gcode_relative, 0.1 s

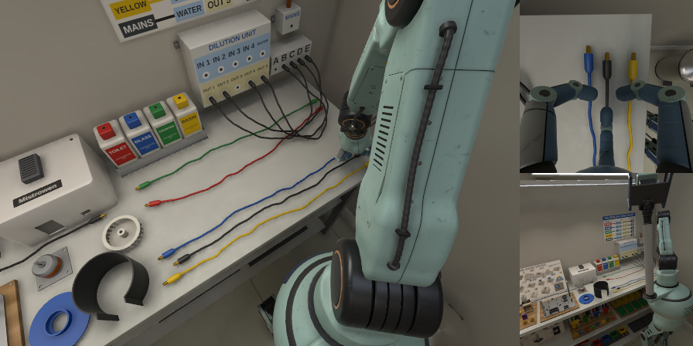R 280 -340 51, 2 -39 -92, -87 45 -21, 27, tips 0 -21 133, 19 11 132, -19 11 133. Base. Head -32 58. Camera 29 173 695, 45 -28 -85, -53 -85 0

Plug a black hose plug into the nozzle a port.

G91 G1 X0.5 Y-1.3 Z-0.9 A0.0 B0.0 C0.0 S27.7
